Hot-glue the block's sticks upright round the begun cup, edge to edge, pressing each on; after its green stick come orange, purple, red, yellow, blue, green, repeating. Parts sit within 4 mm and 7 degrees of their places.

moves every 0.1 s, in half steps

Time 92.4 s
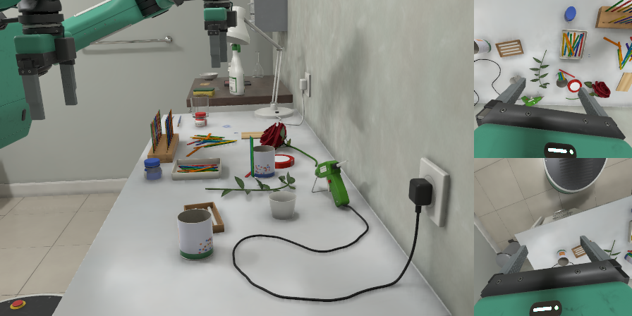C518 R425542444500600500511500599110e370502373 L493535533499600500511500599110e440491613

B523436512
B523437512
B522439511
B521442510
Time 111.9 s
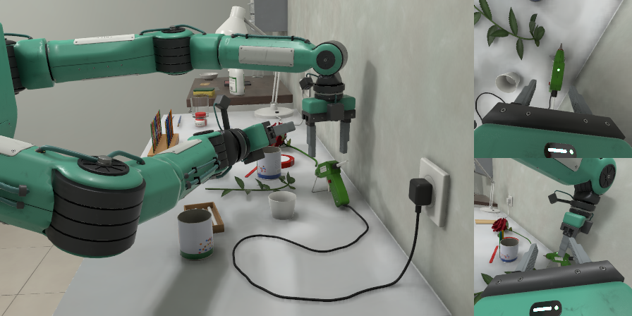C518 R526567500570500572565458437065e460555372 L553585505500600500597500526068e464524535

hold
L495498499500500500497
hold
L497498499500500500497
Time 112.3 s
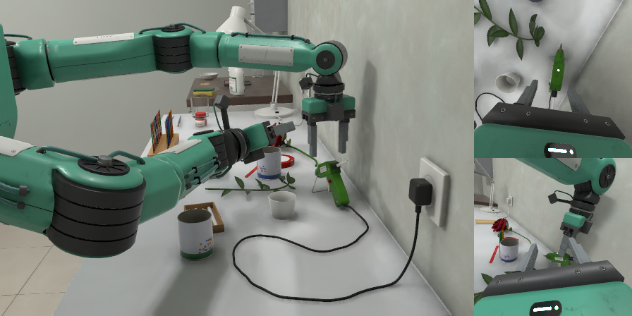C518 R526567500570500572565458437065e460555372 L553585506500600500597500526062e464523536

hold
L496498498500500500497
hold
L498500501500500500496
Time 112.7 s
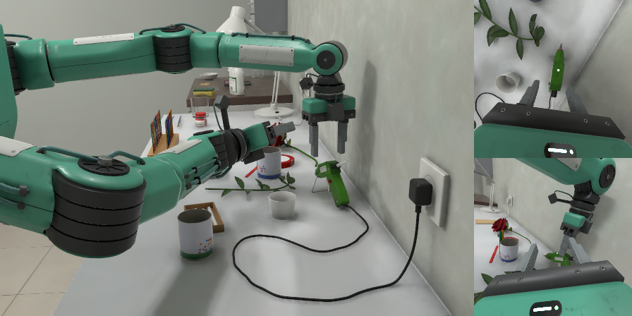C518 R526567500570500572565458437065e460555372 L553585506500600499597500526056e464523535

L503506510502496499500
L507520512
L505540509500498500500
L500550504
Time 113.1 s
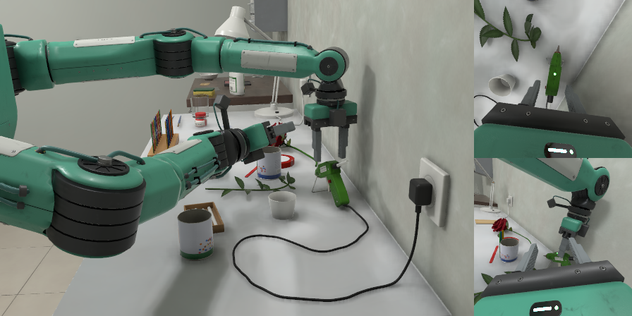C518 R526567500570500572565458437065e460555372 L555590508500600500596500528052e465527533

L497544502
L497526499
hold
hold
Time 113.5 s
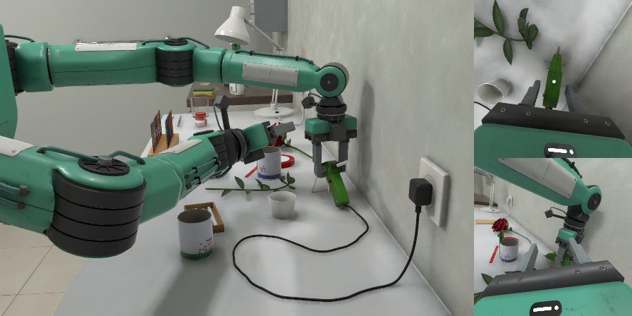C518 R526567500570500572565458437065e460555372 L555597508500600500596500528052e465531532

L495496499500500500469
hold
hold
hold
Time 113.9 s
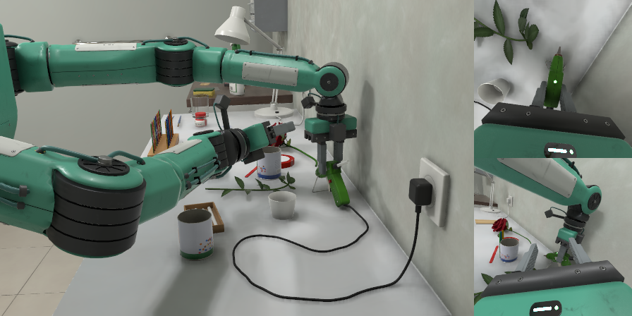C518 R526567500570500572565458437065e460555372 L555597508500600500596500528027e465531532

hold
L497498499502500499493
L497496499
L497486499
L496472498500498500500
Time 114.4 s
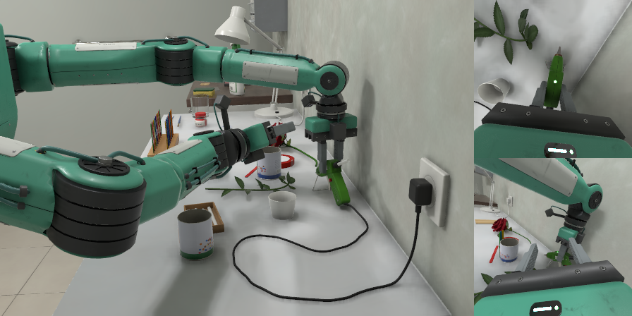C518 R526567500570500572565458437065e460555372 L555596508500600500596500528027e465530532

L495448499501494502500
L494426501504488502500
L494412501506482503500
L493408500509478504500e501456462
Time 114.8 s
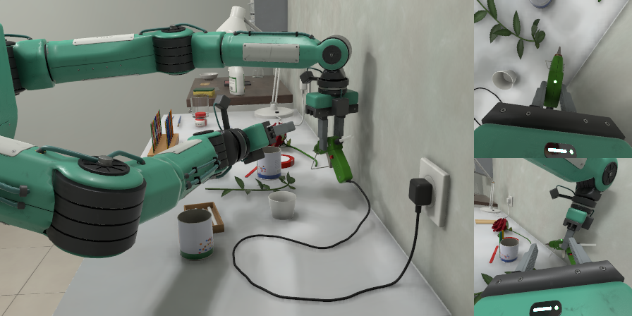C518 R526567500570500572565458437065e460555372 L555582508498600503593500536027e465524531

L481412499509474504500e502452476
L466418501512470505500
L444438502510470506500
L424456500508470507500
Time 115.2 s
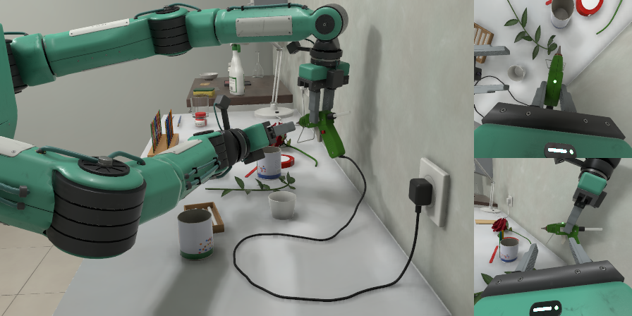C518 R526567500570500572565458437065e460555372 L546565509493599511582499557027e463513534

L412476500507472508500
L414490499507474508500e479482556
L432498498506480506500
L452500497503488505500
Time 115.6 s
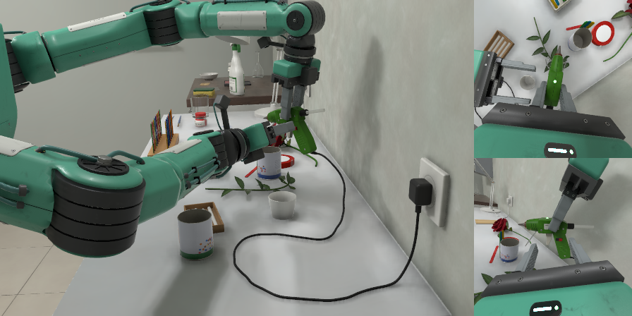C518 R526567500570500572565458437065e460555372 L530563509487598514571499570027e458508549

L473500497502494503500
hold
L496496498
hold
hold
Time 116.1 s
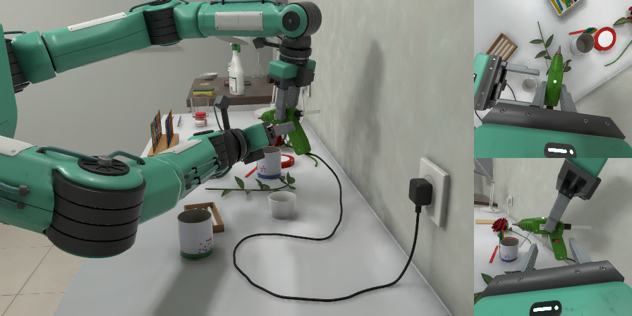C518 R526567500570500572565458437065e460555372 L528563509485598514570500571027e457508551

R505496509502500503500
R514494520502500508500
R527494535502498508500
R537496544503500505500
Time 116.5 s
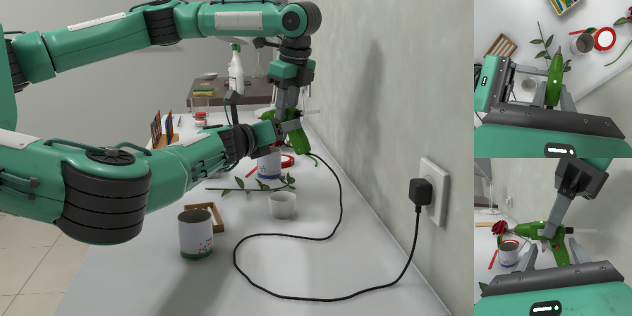C518 R531566506569502572567462436065e461553377 L528563509485598514570500571027e457508551

R531498538
R520498523501500502500
R509494511
hold
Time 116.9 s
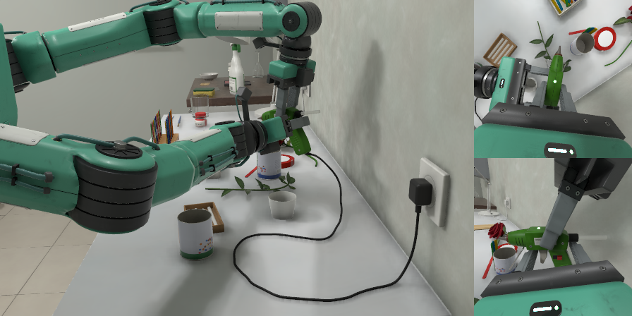C518 R535566511569502572568464436065e462554385 L529563509485598514570500571027e457508551

hold
R496496498
R496496498500500500490
hold
R499498498
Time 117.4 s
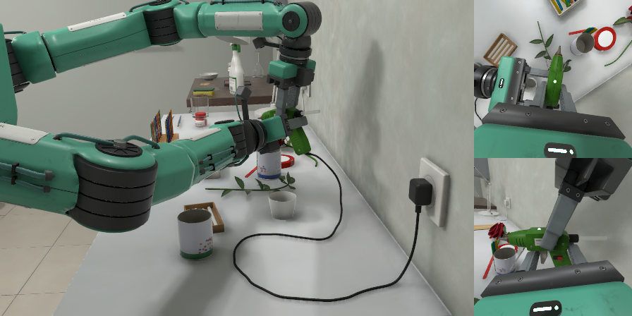C518 R535566511569503572568464436055e462553385 L528563509485598514570500571027e457508551

hold
L496498498500500500519
hold
hold
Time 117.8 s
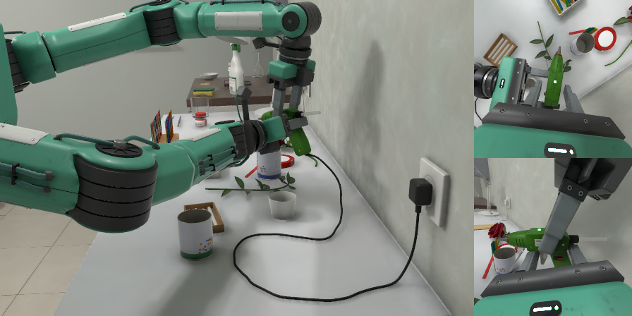C518 R535566511569503572568464436056e462554385 L528563509485598514570500571046e457508551

hold
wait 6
L499484498
L497466499
L492442502499502498500
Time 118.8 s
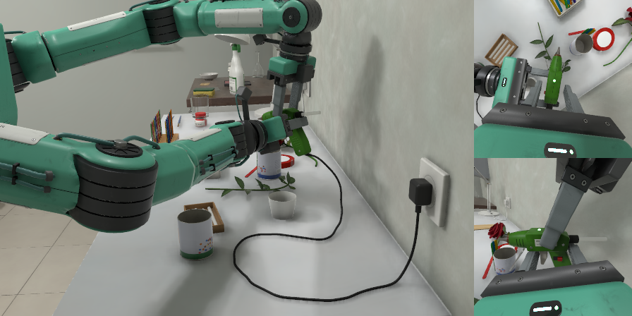C518 R535566511569503572568464436056e462554385 L529560509485598514570500571046e457506550

L485430513499504498500
L464452542499508498500e474478543
L441482571497512499472e457488578
L432498586497514499500
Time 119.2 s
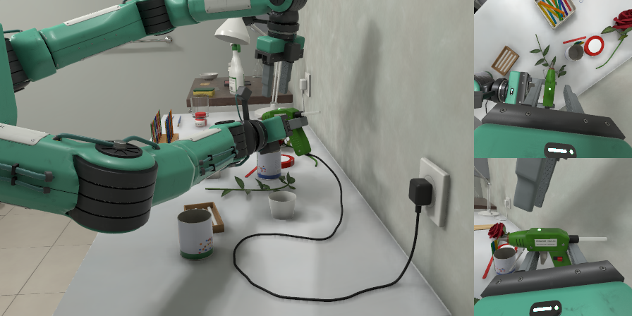C518 R535566510569503572568464436056e462554385 L522551518488598514574500567042e450501561

L430500587497514499500
L432498583497514499500
L434498582500514500500
L432498583500514500500e432508569
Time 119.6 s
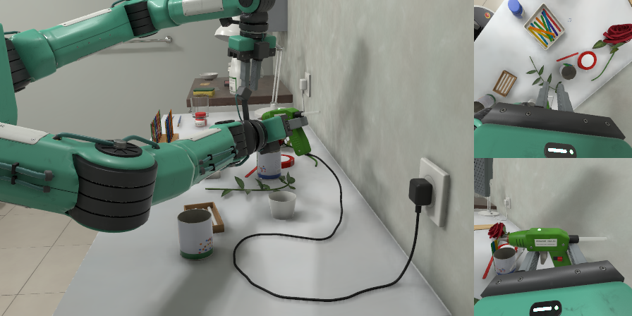C518 R535566511569503572568464436056e462554385 L507551537490599513581500559018e435504581

L432498583497514499500
L431498584497514499500
L431498584497514499500
L431496581497512499500
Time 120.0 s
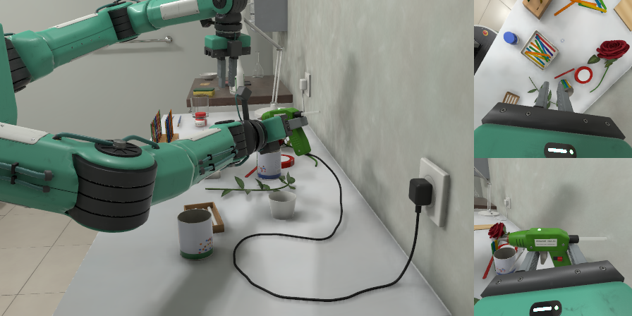C518 R535566511569503572568464436056e462554385 L495551554492599512586500551018e417508597

R498496497 L432498583497514499500
L434498582498514501500e417522541
L432498583500514500500
L431498581499514498500
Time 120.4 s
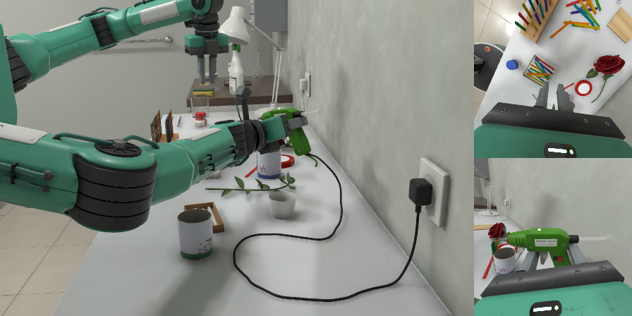C518 R535566511569503572568464436056e462554385 L481551572494599511591501541018e398514607

L431498581497514499500
L432496583497514499500
L432498583497514499500
L432502583499514498500
